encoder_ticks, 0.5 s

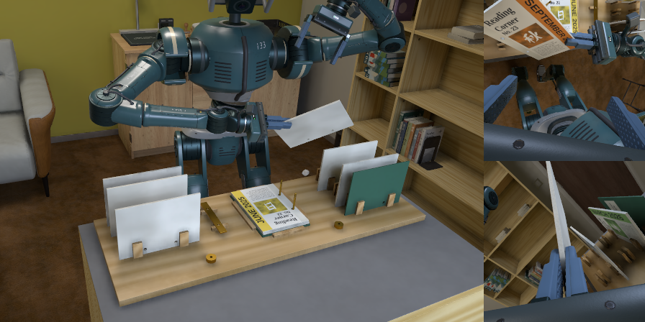R joints 74 45 -93 125 -8 4 111, 359 65 1079, 9 99 -8, 85 -12 -52, 5. L joints 117 60 -64 120 -48 97 -115, 293 166 1268, 11 -41 -90, -21 -90 38, 110. Torso joints 421. Base. Camera 1456 -485 1609, -82 31 -48, 32 94 6
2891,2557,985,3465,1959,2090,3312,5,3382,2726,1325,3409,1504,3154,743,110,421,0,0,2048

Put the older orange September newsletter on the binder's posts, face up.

2671,2652,1141,3508,2025,2058,3336,0,3382,2726,1325,3409,1504,3154,743,110,422,0,0,2048
